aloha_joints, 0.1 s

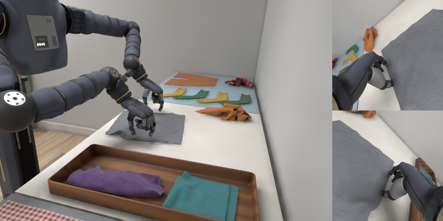R joints 50 24 -77 109 19 -82 70, 491 -9 30, 1 2 -100, 99 16 1, 29, tips 15 17 125, 15 77 125, 6 43 75, -10 40 66, -21 39 59. L joints 76 65 -112 128 21 -64 96, 444 251 29, 2 -2 -100, -99 -13 -1, 29, tips 15 -16 125, 15 -77 125, 6 -43 75, -10 -40 66, -21 -39 59. Torso joints 654. Base. Camera 780 -745 401, -25 91 -34, 96 28 4
[1.333, 1.131, -1.958, 2.232, 0.368, -1.112, 1.669, 0.30, 0.015, -0.016, 0.125, 0.015, -0.077, 0.125, 0.006, -0.043, 0.075, -0.010, -0.040, 0.066, -0.021, -0.039, 0.059, 0.873, 0.424, -1.338, 1.903, 0.337, -1.433, 1.220, 0.30, 0.015, 0.017, 0.125, 0.015, 0.077, 0.125, 0.006, 0.043, 0.075, -0.010, 0.040, 0.066, -0.021, 0.039, 0.059, 0.654, 0.000, 0.000, 0.000]

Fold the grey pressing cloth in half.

[1.326, 1.125, -1.958, 2.221, 0.362, -1.107, 1.673, 0.30, 0.015, -0.016, 0.125, 0.015, -0.076, 0.125, 0.006, -0.043, 0.074, -0.010, -0.040, 0.067, -0.021, -0.039, 0.059, 0.868, 0.427, -1.340, 1.898, 0.333, -1.425, 1.220, 0.30, 0.015, 0.017, 0.125, 0.015, 0.078, 0.125, 0.006, 0.043, 0.075, -0.010, 0.040, 0.066, -0.021, 0.039, 0.059, 0.654, 0.000, 0.000, 0.000]
